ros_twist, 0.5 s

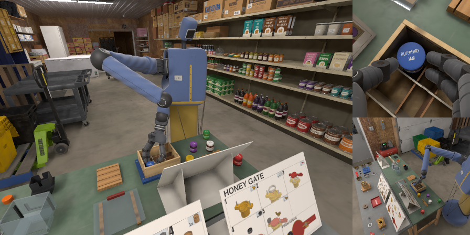R 828 -198 867, 51 -22 -83, -52 -85 -9, 45, tips 0 -32 176, 15 34 180, -15 35 178. Base. Camera 1524 -39 1485, -90 -3 -44, -2 100 -2

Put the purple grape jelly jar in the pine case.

twist: {linear: {x: -0.011, y: 0.003, z: 0.048}, angular: {x: 0.00, y: 0.00, z: 0.00}}
gripper: {position: 0.046}
thumb: {thumb_x: 0.000, thumb_y: -0.002, thumb_z: 0.000}
index: {index_x: 0.000, index_y: 0.000, index_z: -0.003}
middle: {middle_x: 0.000, middle_y: -0.002, middle_z: 0.000}
cmd_vel: {linear: {x: 0.000, y: 0.000}, angular: {z: 0.000}}
